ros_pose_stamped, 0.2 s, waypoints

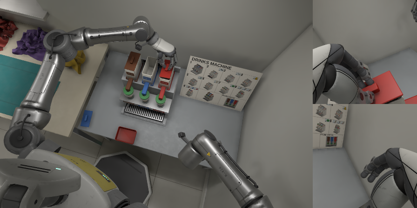R 475 -331 342, 0 0 -100, 82 -57 0, 66, tips 12 9 134, 26 92 136, 7 92 135, -11 43 71. L 713 25 390, -18 -24 -95, -36 92 -16, 9, tips 16 -36 134, 26 -61 136, 7 -62 135, -11 -46 61. Base. Camera 259 -214 1271, 27 18 -94, 55 -83 0
right_pose: {position: {x: 0.4748, y: -0.3309, z: 0.3419}, orientation: {x: -0.887, y: -0.461, z: 0.000, w: 0.000}}
right_gripper: {position: 0.0663}
right_thumb: {thumb_x: 0.0118, thumb_y: 0.0094, thumb_z: 0.1341}
right_index: {index_x: 0.0262, index_y: 0.0916, index_z: 0.1355}
right_middle: {middle_x: 0.0070, middle_y: 0.0922, middle_z: 0.1355}
right_ring: {ring_x: -0.0106, ring_y: 0.0434, ring_z: 0.0711}
left_pose: {position: {x: 0.7129, y: 0.0245, z: 0.3898}, orientation: {x: 0.172, y: -0.974, z: 0.102, w: 0.111}}
left_gripper: {position: 0.0093}
left_thumb: {thumb_x: 0.0162, thumb_y: -0.0362, thumb_z: 0.1341}
left_index: {index_x: 0.0262, index_y: -0.0611, index_z: 0.1360}
left_middle: {middle_x: 0.0071, middle_y: -0.0624, middle_z: 0.1351}
left_ring: {ring_x: -0.0108, ring_y: -0.0464, ring_z: 0.0606}
base: {forward: 0.0000, left: 0.0000, turn_left: 0.000}

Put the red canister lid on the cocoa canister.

right_pose: {position: {x: 0.4750, y: -0.3306, z: 0.3422}, orientation: {x: -0.886, y: -0.463, z: 0.002, w: -0.002}}
right_gripper: {position: 0.0672}
right_thumb: {thumb_x: 0.0119, thumb_y: 0.0087, thumb_z: 0.1341}
right_index: {index_x: 0.0261, index_y: 0.0914, index_z: 0.1356}
right_middle: {middle_x: 0.0069, middle_y: 0.0920, middle_z: 0.1355}
right_ring: {ring_x: -0.0106, ring_y: 0.0433, ring_z: 0.0702}
left_pose: {position: {x: 0.7129, y: 0.0238, z: 0.3832}, orientation: {x: 0.172, y: -0.979, z: 0.058, w: 0.096}}
left_gripper: {position: 0.0000}
left_thumb: {thumb_x: 0.0170, thumb_y: -0.0503, thumb_z: 0.1292}
left_index: {index_x: 0.0240, index_y: -0.0530, index_z: 0.1328}
left_middle: {middle_x: 0.0066, middle_y: -0.0564, middle_z: 0.1324}
left_ring: {ring_x: -0.0108, ring_y: -0.0465, ring_z: 0.0607}
